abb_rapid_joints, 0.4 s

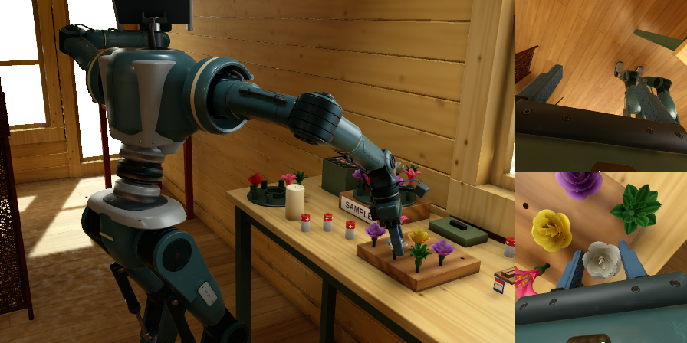R joints 84 106 -113 109 -119 57 -100, 275 -588 70, 13 -28 -95, -91 -42 0, 51. L joints -13 109 17 105 108 -88 20, 381 439 296, 0 0 -100, 0 -100 0, 110. Torso joints 417. Base. Camera -777 -1066 595, 71 63 -30, 67 -75 1
T_ROB_R: MoveAbsJ [83.7,105.9,-113.0,109.0,-118.5,57.1,-99.9], vmax, fine, tool0;
T_ROB_R: g_MoveTo 50.9;
T_ROB_L: MoveAbsJ [-13.1,108.6,16.5,105.0,108.1,-88.0,19.5], vmax, fine, tool0;
T_ROB_L: g_MoveTo 110.0;
Set_torso [416.7];
Set_base [0.0,0.0,0.0];

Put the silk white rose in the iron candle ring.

T_ROB_R: MoveAbsJ [86.9,109.0,-108.7,112.0,-116.1,64.0,-103.5], vmax, fine, tool0;
T_ROB_R: g_MoveTo 48.4;
T_ROB_L: MoveAbsJ [-13.0,108.6,16.6,105.0,108.2,-88.1,19.5], vmax, fine, tool0;
Set_torso [415.8];
Set_base [0.0,-0.1,0.0];
